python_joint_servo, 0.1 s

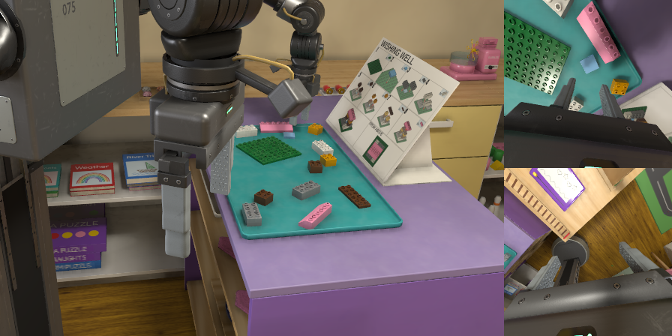R joints 145 45 -133 114 -75 33 150, 451 -368 1150, 0 0 -100, 0 -100 0, 110. L joints 98 80 -124 81 -64 5 66, 372 672 849, 0 0 -100, 42 91 0, 46. Torso joints 751. Base. Camera 610 -820 1437, -21 87 -45, 96 26 5
right.servo_j([2.532, 0.780, -2.327, 1.998, -1.310, 0.573, 2.610])
right.gripper.move(0.110)
left.servo_j([1.710, 1.403, -2.161, 1.411, -1.123, 0.091, 1.158])
left.gripper.move(0.046)
torso.move(0.751)
base.move(0.000, 0.000, 0.000)

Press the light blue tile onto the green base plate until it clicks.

left.servo_j([1.732, 1.433, -2.159, 1.428, -1.146, 0.081, 0.854])
